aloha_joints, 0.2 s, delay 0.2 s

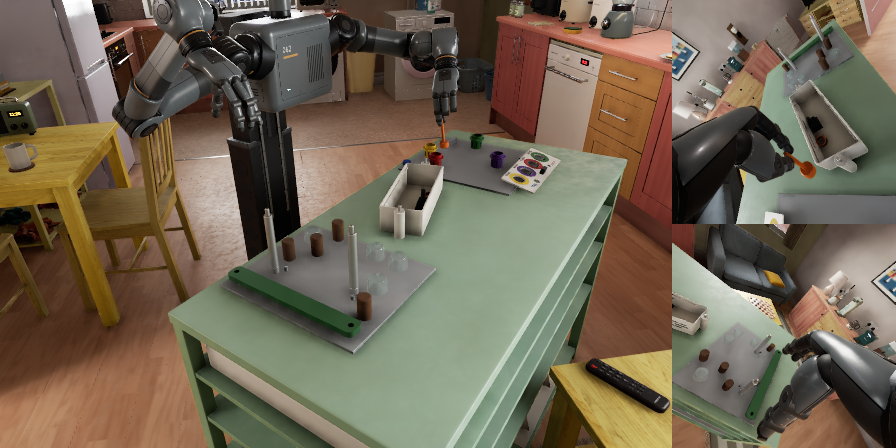R joints -21 66 60 130 85 -97 15, 374 -477 1227, 0 0 -100, 100 0 0, 96, tips 17 -13 122, 29 106 123, 6 107 125, -18 107 121. L joints 37 68 -32 128 77 -64 -6, 523 134 1075, 12 4 -99, -44 90 -1, 0, tips 16 -38 123, 24 -57 125, 6 -44 71, -13 -41 63. Torso joints 722. Base. Camera 1159 -1085 1512, -57 66 -49, 77 63 -5
[0.647, 1.182, -0.567, 2.227, 1.343, -1.116, -0.108, 0.00, 0.016, -0.038, 0.123, 0.024, -0.057, 0.125, 0.006, -0.044, 0.071, -0.013, -0.041, 0.063, -0.370, 1.148, 1.051, 2.276, 1.482, -1.700, 0.266, 1.00, 0.017, -0.013, 0.122, 0.029, 0.106, 0.123, 0.006, 0.107, 0.125, -0.018, 0.107, 0.121, 0.722, 0.000, 0.000, 0.000]

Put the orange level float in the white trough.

[0.720, 0.957, -0.811, 2.226, 0.934, -1.121, 0.147, 0.00, 0.018, -0.041, 0.123, 0.024, -0.053, 0.125, 0.006, -0.044, 0.071, -0.013, -0.041, 0.063, -0.369, 1.148, 1.051, 2.277, 1.483, -1.700, 0.267, 1.00, 0.017, -0.013, 0.122, 0.029, 0.106, 0.124, 0.006, 0.107, 0.125, -0.018, 0.107, 0.121, 0.722, 0.000, 0.000, 0.000]
